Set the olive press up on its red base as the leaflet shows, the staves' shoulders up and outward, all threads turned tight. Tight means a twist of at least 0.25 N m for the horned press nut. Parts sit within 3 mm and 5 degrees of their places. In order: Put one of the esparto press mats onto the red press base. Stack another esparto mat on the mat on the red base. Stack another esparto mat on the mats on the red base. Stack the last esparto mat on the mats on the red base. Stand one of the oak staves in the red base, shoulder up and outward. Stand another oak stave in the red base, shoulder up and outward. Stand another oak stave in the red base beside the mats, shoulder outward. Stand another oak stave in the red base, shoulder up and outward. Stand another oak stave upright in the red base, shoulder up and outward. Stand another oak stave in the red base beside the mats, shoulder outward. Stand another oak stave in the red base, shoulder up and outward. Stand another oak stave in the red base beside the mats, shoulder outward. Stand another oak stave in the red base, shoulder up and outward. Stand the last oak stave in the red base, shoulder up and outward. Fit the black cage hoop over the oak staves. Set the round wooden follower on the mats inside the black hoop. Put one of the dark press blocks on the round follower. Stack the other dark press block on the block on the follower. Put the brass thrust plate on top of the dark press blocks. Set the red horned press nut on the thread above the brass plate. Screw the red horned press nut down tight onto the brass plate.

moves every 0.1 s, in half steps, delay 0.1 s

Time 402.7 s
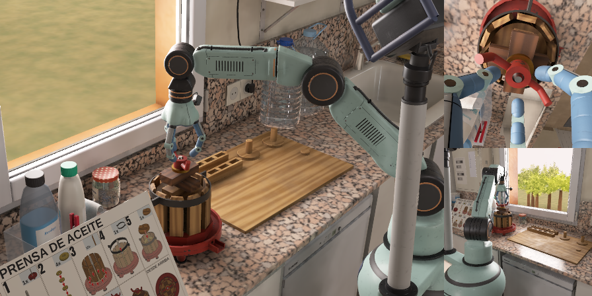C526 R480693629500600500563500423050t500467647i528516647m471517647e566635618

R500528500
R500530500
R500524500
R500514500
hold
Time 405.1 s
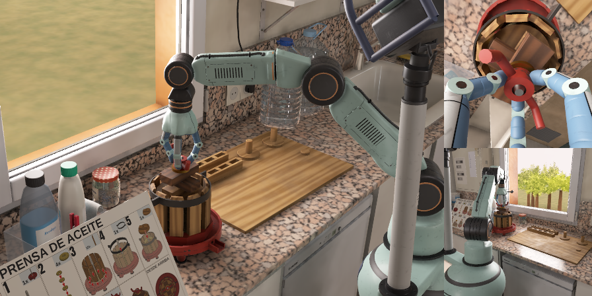C526 R480699629500600500582500443028t500479646i520513646m483510646e566635618

R500498500500534500500
R500498500500568500500m534479472
R500498500500584500500
R503498500500586500500
R503498500500588500500
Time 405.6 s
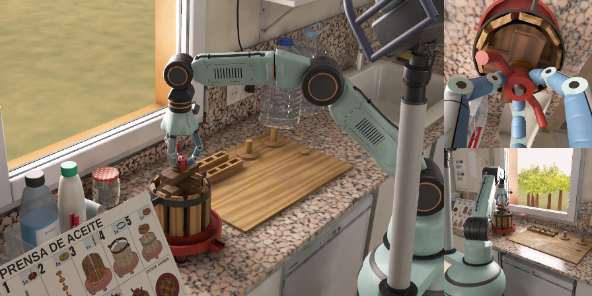C526 R480699629500600500552500415027t500479646i521512646m484511646e566635618

R501498498500588500500
R501498498500586500500
R502498497500586500500i463478472m532478473
R502498497500574500500
R502498497500560500500
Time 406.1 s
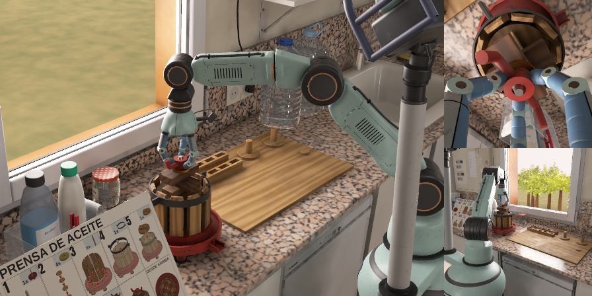C526 R480699629500600500475500403027t500478646i521512646m484510646e566635619

R502498497500554500500
R501498496500554500500
R501498496499554502500
R502498494499552502500
R502498494500552500500
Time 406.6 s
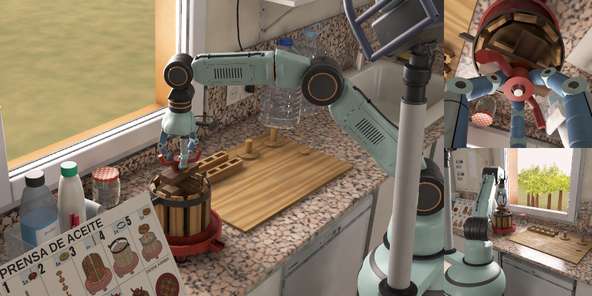C526 R480700630500600500429500430027t500478646i520512646m483510646e566635619

R501498496500550500500i465478473
R501498496500530500500
R500498493500512500500
hold
hold
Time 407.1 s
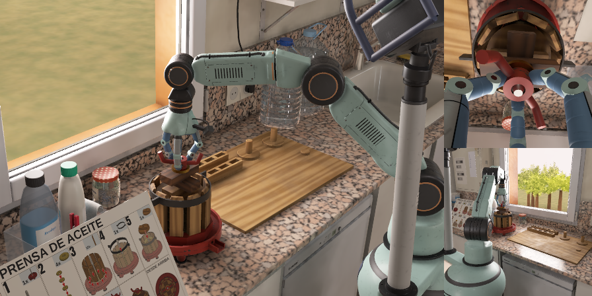C526 R480700630500600501409500457027t500478646i520512646m483510646e566635619

hold
R499498494500518500500
R499498494500538500500
R500498493499546502500
R500498493499542502500
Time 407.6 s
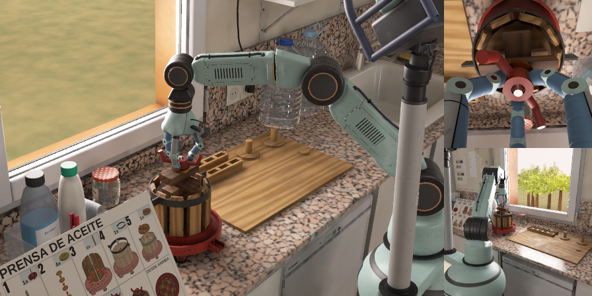C526 R480700630500600501403500475027t500478646i520512646m483509646e566635619

R500498493500526500500
R500498493500510500500
hold
Ri466477473m532478472
R498498493500502500500
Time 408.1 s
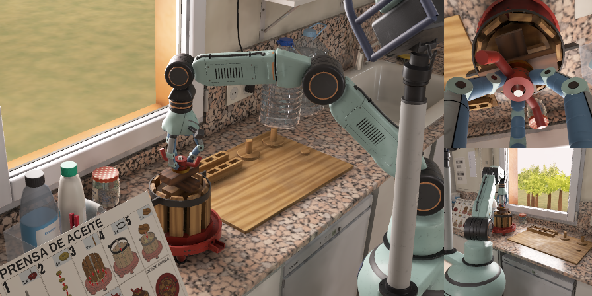C526 R480700630500600500400500491027t500478646i520512646m483510646e567635619

R499498492500518500500
R500498493500536500500
R500498493499546502500
R499498492499544502500
R499498492500528500500t500531481i464479473m531477473
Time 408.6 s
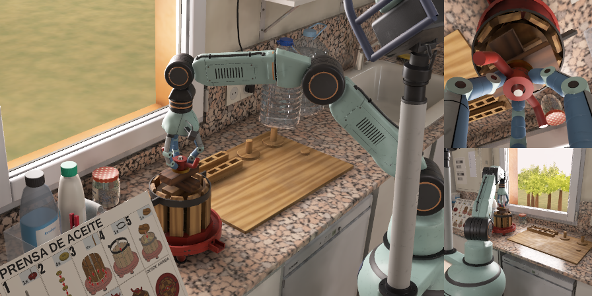C526 R481700630500600501401500513027t500478646i521510646m484510646e567635619

hold
Ri463480473m529476474
hold
R497498490499504502500
R497498490499514502500
R497498490500524500500i463481473m529475473
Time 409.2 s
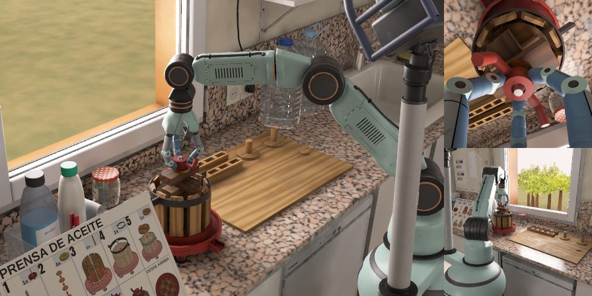C526 R481700630500600500403500525027t500478646i522510646m485510645e567635619

R497498490500530500500
R497498490500530500500
R497498490500520500500t501531481i462482473m528474474
hold
Rt501531481i460483473m525473474
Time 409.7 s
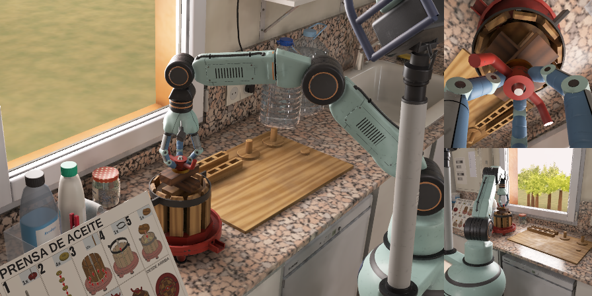C526 R481700630500600500410500545027t500478646i523509646m486511645e567635619

hold
Rt501525487i469486482m523480481
Rt500509497i488495496m508492496
Rt500499500i501500500m499500500
Rt500497500i502501500m497501500
Rt500495500i504502500m496502500
Rt500488500i508507500m485506500
Rt500486500i507508500
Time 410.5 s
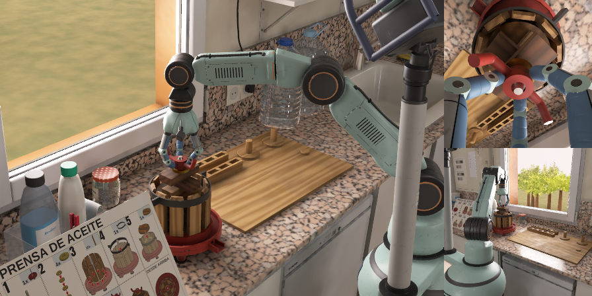C526 R481700630500600501411500546033t500474646i526510647m484513646e567635619

Rt500488499i503506499
Rt500493499m495501500
Ri499500500m498500501
R499500494t500499500
Rt500501500
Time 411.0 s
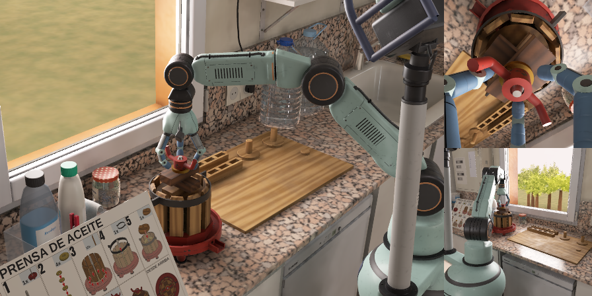C526 R480699629500600501411500546059t500459646i531517647m469518647e566635618

Rt500502500i499500500
Rt500503501
Rt500504501
hold
Rt500505500
hold
R497502498499498502500t500505499
R497502498499486502500t500505499
R497496498500476500500t500506499
R497476498500482500500t500505499
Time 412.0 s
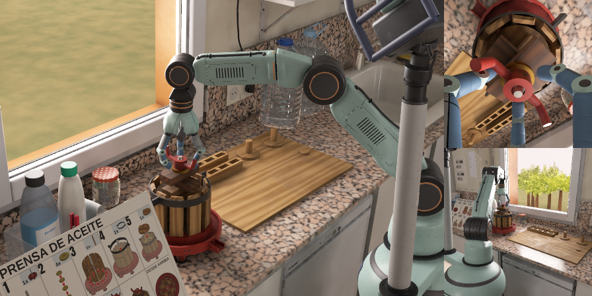C526 R481699629500600500409500542056t500462647i530517647m469518647e567635619

R500456497t500504499
R501442498
R507438500t500499500
R531452495t500498501
R560472489
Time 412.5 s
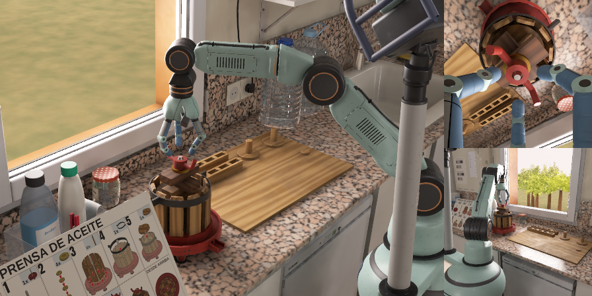C526 R481688629499600500406499535053t500467646i530517647m469518647e567635618

R588482485
R602486483
R603486481
R599486483
R585488485
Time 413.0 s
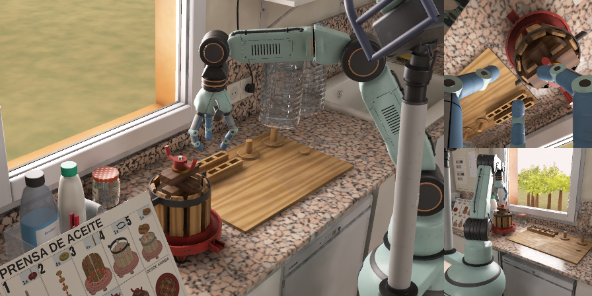C526 R503682625499600500406499535054t500465647i530517647m469518647e590617616

R563492489
R534498495
hold
R498500499
hold
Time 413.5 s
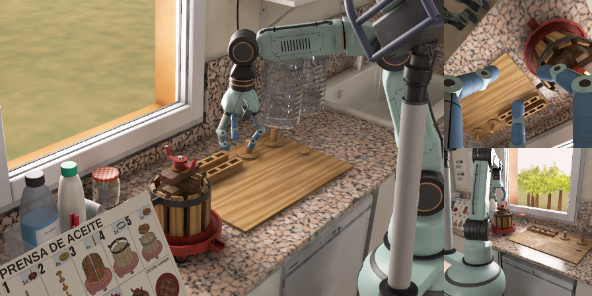C526 R518681623499600500406499535054t500465647i530517647m469518647e604611614

hold
hold
hold
hold
hold
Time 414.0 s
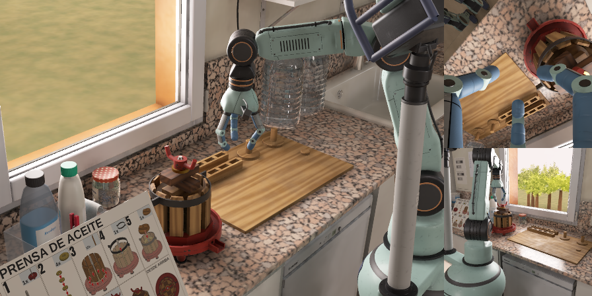C526 R517681622500600500406500535054t500465647i530517647m469518647e604611614

hold
hold
hold
hold
hold
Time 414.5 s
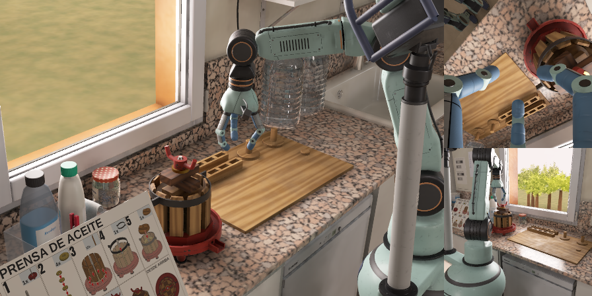C526 R517681622500600500406500535054t500465647i530517647m469518647e604611614

done
